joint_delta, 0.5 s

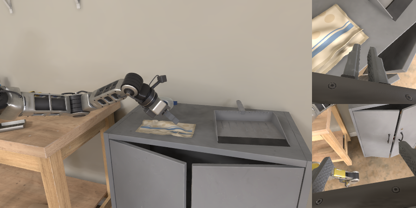R joints 86 36 -31 108 -61 89 -9, 340 -60 1235, 0 83 -56, 100 4 5, 110. L joints 38 65 -18 96 -144 84 47, 523 538 985, 54 46 -70, 64 -77 -1, 14. Torso joints 360. Camera 728 -205 1306, -33 89 -32, 94 33 -3

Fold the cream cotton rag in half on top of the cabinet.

L508503504350661319182515
